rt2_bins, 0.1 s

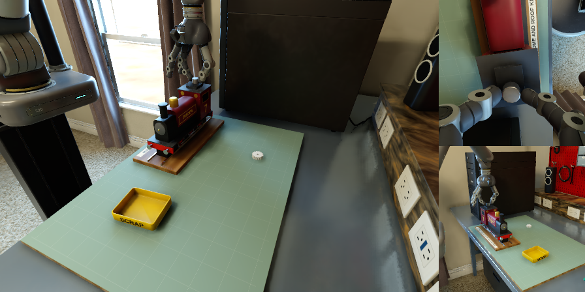R 443 357 218, 0 0 -100, -100 2 0, 25, tips 0 -26 176, 30 95 176, 0 22 178, -30 95 176. Base. Camera 938 -273 456, -44 71 -55, 84 54 2

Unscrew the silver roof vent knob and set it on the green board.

0 128 128 129 128 128 89 197 128 127 128 128 135 124 128 129 128 128 134 124 128 128 128
